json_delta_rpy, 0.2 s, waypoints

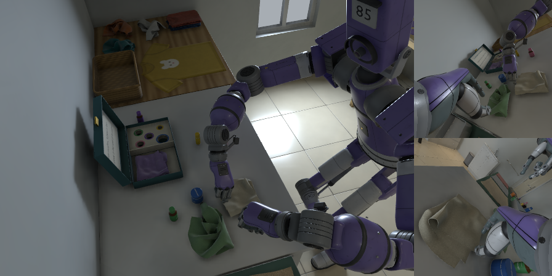R 575 25 26, 21 4 -98, -6 100 3, 19, tips 15 23 125, 15 71 126, 6 44 74, -10 40 66. L 559 249 193, 17 -20 -97, -62 74 -26, 14, tips 15 -27 124, 15 -67 125, 6 -44 74, -10 -40 66. Base. Camera 750 624 971, -15 -68 -72, -96 27 -5

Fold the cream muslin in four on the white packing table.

{"right": {"position": {"x": 0.0, "y": 0.0, "z": -7.0}, "rotation": {"roll": 0.0, "pitch": -0.1, "yaw": -0.1}, "thumb": {"thumb_x": -0.1, "thumb_y": 0.1, "thumb_z": 0.0}, "index": {"index_x": -0.1, "index_y": -0.4, "index_z": 0.0}, "middle": {"middle_x": -0.1, "middle_y": 0.1, "middle_z": 0.3}, "ring": {"ring_x": 0.0, "ring_y": 0.1, "ring_z": -0.4}}, "left": {"position": {"x": -0.1, "y": -0.2, "z": 0.1}, "grip": 0.14, "thumb": {"thumb_x": 0.2, "thumb_y": -0.1, "thumb_z": 0.0}, "index": {"index_x": -0.2, "index_y": -0.3, "index_z": 0.1}, "middle": {"middle_x": -0.1, "middle_y": -0.1, "middle_z": 0.3}, "ring": {"ring_x": 0.0, "ring_y": 0.0, "ring_z": 0.1}}, "base": {"forward": 0.2, "left": 0.0, "turn_left": 0.0}}
